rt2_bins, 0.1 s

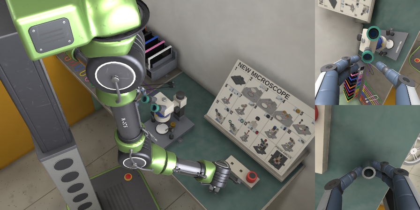R 409 -306 758, 0 0 -100, -80 -60 0, 21, tips 0 -19 144, 12 18 146, -12 21 146. L 237 72 1021, 72 19 -67, -61 -29 -74, 38, tips 0 28 146, 12 -27 146, -12 -27 147. Base. Camera -59 -692 1991, 28 56 -78, 89 -45 0

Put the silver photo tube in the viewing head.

0 127 133 138 130 127 138 243 128 128 128 128 128 128 128 128 128 129 144 125 128 136 130 178 128 128 128 128 128 128 128 128 128 128 128 128
